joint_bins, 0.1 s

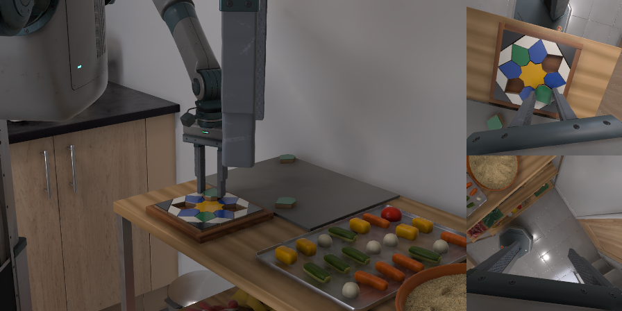R joints -2 120 8 124 118 -78 34, 404 -446 1332, 0 0 -100, 0 -100 0, 128. L joints 61 89 -117 128 47 -50 -56, 253 480 906, 0 0 -100, -92 38 0, 45. Torso joints 917. Base. Camera 445 -994 1487, -9 94 -32, 100 10 1

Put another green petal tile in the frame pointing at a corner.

128 128 128 128 128 128 128 255 127 127 128 128 127 128 129 81 128 128 128 128
